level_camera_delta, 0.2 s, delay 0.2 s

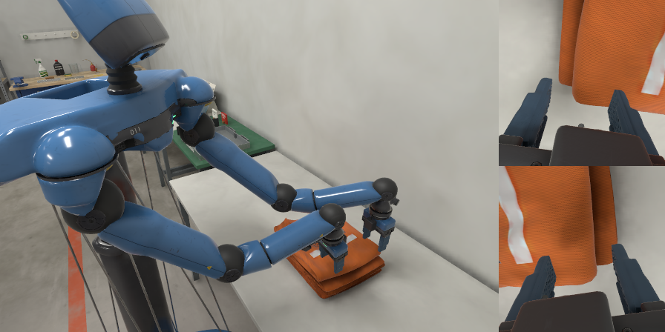R 232 758 748, 11 97 20, 45 14 -88, 60. L 400 752 827, 2 100 7, -45 -5 89, 60. Base. Camera 902, -2 46 89, 100 5 0

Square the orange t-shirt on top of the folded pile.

R501512501500500500494 L500515499500500500494 B500500500
